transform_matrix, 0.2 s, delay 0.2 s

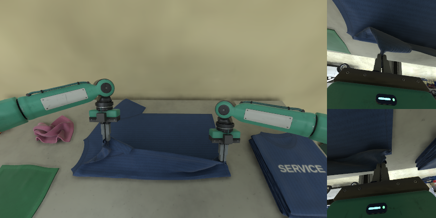R 414 -249 887, -60 0 -80, 0 -100 0, 3. L 476 240 944, -61 0 -79, -1 -100 1, 3. Base. Head 0 46. Camera 136 0 1470, 69 0 -72, 0 -100 0
right matrix: 0.797 -0.003 -0.604 0.414 -0.002 -1.000 0.003 -0.249 -0.604 -0.002 -0.797 0.887; gripper: 0.003
left matrix: 0.792 -0.012 -0.610 0.476 -0.014 -1.000 0.001 0.240 -0.610 0.008 -0.792 0.944; gripper: 0.003
base: 0.000 0.000 0.000
head: -0.002 0.799

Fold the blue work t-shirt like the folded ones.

right matrix: 0.727 -0.003 -0.687 0.436 -0.006 -1.000 -0.001 -0.251 -0.687 0.005 -0.727 0.867; gripper: 0.002
left matrix: 0.726 -0.010 -0.688 0.518 -0.009 -1.000 0.005 0.242 -0.688 0.002 -0.726 0.906; gripper: 0.002
